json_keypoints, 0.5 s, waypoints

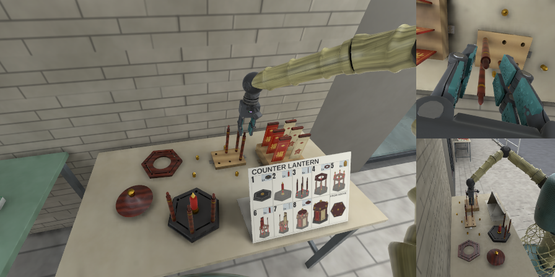R 813 -218 229, 0 1 -100, 1 100 1, 36. Base. Head -3 40. Camera 134 -5 759, 76 -4 -65, -5 -100 0
{"arm": {"points": [813.4, -219.0, 348.9, 813.0, -246.2, 228.7, 813.7, -190.2, 229.1]}, "base": [0.0, 0.0, 0.000], "head": [-0.052, 0.703]}

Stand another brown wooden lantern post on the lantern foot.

{"arm": {"points": [813.5, -218.6, 288.6, 813.1, -245.7, 168.4, 813.8, -189.7, 168.8]}, "base": [0.2, 0.0, 0.000]}
